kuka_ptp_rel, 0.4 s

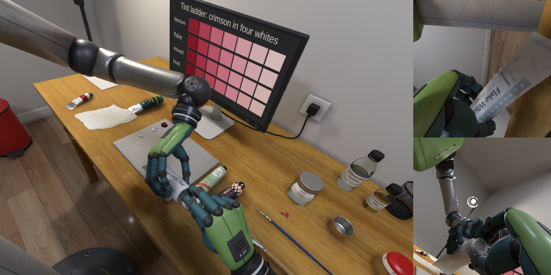R joints 45 43 -81 72 0 83 50, 424 -98 164, -17 93 -31, -14 29 95, 20, tips 14 29 125, 24 64 126, 6 64 125, -10 43 56, -22 42 51. L joints 47 24 -62 87 107 -85 -138, 414 -35 138, 4 -70 -72, 100 9 -3, 40, tips 15 -20 124, 21 -75 125, 4 -75 125, -12 -72 122, -28 -71 109. Camera 324 -261 520, 41 61 -68, 89 -44 13

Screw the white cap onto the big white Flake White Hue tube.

R: PTP_REL {A1 -3.06, A2 10.18, A3 -3.65, A4 16.82, A5 16.64, A6 -27.27, A7 19.78}
R: GRIP(5.6)
L: GRIP(24.6)
